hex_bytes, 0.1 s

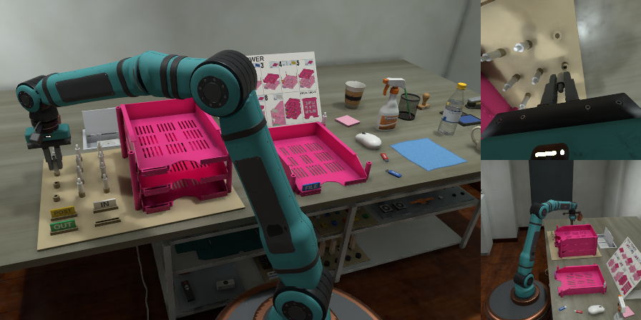R -523 645 998, 0 100 0, -94 0 -33, 14. Camera 734, 2 52 85, 100 -4 0

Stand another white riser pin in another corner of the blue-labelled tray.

82C736723800800800FFF
